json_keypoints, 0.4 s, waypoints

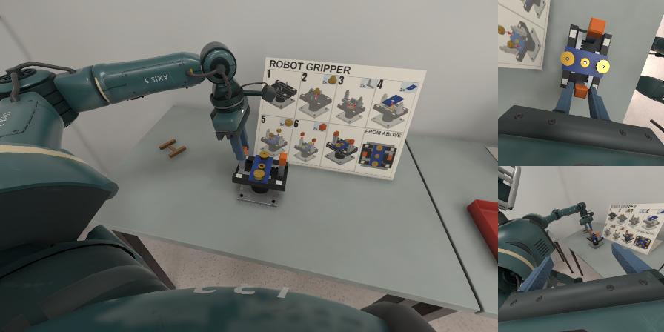R 280 -302 363, 17 97 -19, 98 -18 -5, 110. L 433 279 133, 7 -19 -98, -94 -33 0, 28. Base. Head 33 45. Camera 98 44 485, 60 38 -70, 54 -84 0
{"right": {"points": [259.9, -418.2, 385.4, 216.2, -290.4, 366.0, 343.9, -313.8, 359.5]}, "left": {"points": [424.3, 301.2, 251.0, 410.1, 270.6, 133.3, 455.6, 286.5, 133.6]}, "base": [0.0, 0.0, 0.000], "head": [0.571, 0.781]}

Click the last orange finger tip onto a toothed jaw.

{"right": {"points": [260.0, -418.2, 385.2, 216.2, -290.4, 365.9, 344.0, -313.8, 359.4]}, "left": {"points": [422.5, 302.3, 275.8, 405.3, 270.9, 158.1, 456.5, 288.8, 158.4]}, "base": [-0.2, 0.1, 0.000]}
